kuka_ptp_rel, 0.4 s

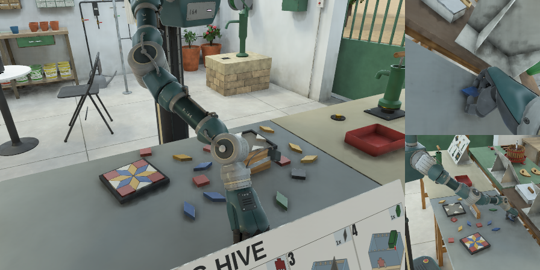R joints 45 31 -57 40 29 -36 51, 675 -349 801, 1 1 -100, 90 -43 0, 14, tips 17 26 107, 17 67 108, 6 43 74, -10 40 66, -22 39 60. Torso joints 843. Base. Camera 956 -732 1312, -68 59 -45, 67 75 -3

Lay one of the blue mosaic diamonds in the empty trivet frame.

PTP_REL {A1 -0.04, A2 0.03, A3 0.01, A4 0.09, A5 -0.04, A6 -0.03, A7 0.05}
GRIP(9.9)
SET_thumb({thumb_x -0.1, thumb_y 2.0, thumb_z -1.6})
SET_index({index_x 1.0, index_y -1.7, index_z -1.5})
SET_middle({middle_x 0.0, middle_y -0.2, middle_z -2.9})
SET_ring({ring_x 0.0, ring_y 0.0, ring_z -2.6})
SET_little({little_x 0.7, little_y 0.2, little_z -2.6})
